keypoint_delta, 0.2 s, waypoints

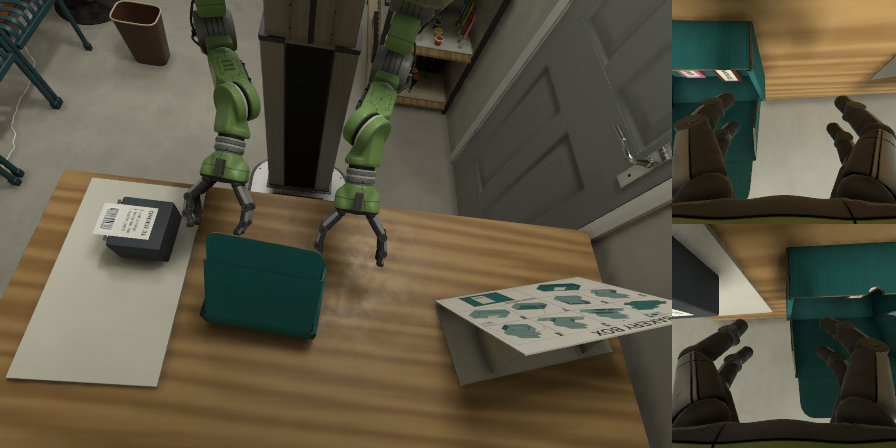R -158 682 317, -12 54 -83, 99 -1 -15, 80, tips 19 -48 147, 18 48 147, -18 48 147, -18 -48 147. L 121 675 263, -4 62 -78, 99 -7 -11, 112, tips 19 64 146, 18 -63 147, -18 -64 146, -18 63 147. Base. Camera 1637, 12 89 44, 99 -13 0

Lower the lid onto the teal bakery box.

R512498504496510508505510506t500500500i500500500m500500500r500500500 L514472463523519528516540527t500500500i500500500m500500500r500500500 B500500500
